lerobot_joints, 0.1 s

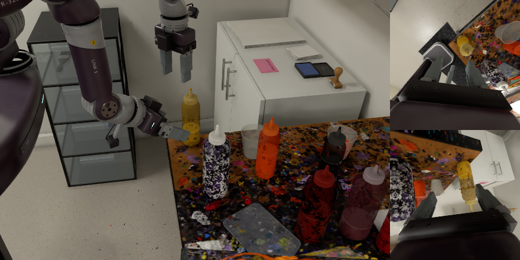R joints -31 25 43 109 1 -48 1, 449 42 123, 67 39 -63, -49 87 2, 94. L joints -7 31 3 100 0 45 -133, 476 138 220, 0 0 -100, 65 -76 0, 56. Torso joints 794. Camera 390 -728 683, 12 79 -60, 99 -15 0
{"right_j1.pos": -31.1, "right_j2.pos": 25.1, "right_j3.pos": 42.6, "right_j4.pos": 109.0, "right_j5.pos": 0.8, "right_j6.pos": -47.9, "right_j7.pos": 1.5, "right_grip.pos": 100, "left_j1.pos": -7.0, "left_j2.pos": 31.1, "left_j3.pos": 2.7, "left_j4.pos": 100.5, "left_j5.pos": 0.0, "left_j6.pos": 45.4, "left_j7.pos": -132.7, "left_grip.pos": 60, "t1.pos": 793.9}

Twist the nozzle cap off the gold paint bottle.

{"right_j1.pos": -33.6, "right_j2.pos": 31.8, "right_j3.pos": 46.2, "right_j4.pos": 102.3, "right_j5.pos": 1.1, "right_j6.pos": -59.8, "right_j7.pos": 0.2, "right_grip.pos": 100, "left_j1.pos": -7.8, "left_j2.pos": 35.1, "left_j3.pos": 2.6, "left_j4.pos": 95.8, "left_j5.pos": 0.1, "left_j6.pos": 46.3, "left_j7.pos": -152.0, "left_grip.pos": 60, "t1.pos": 793.9}
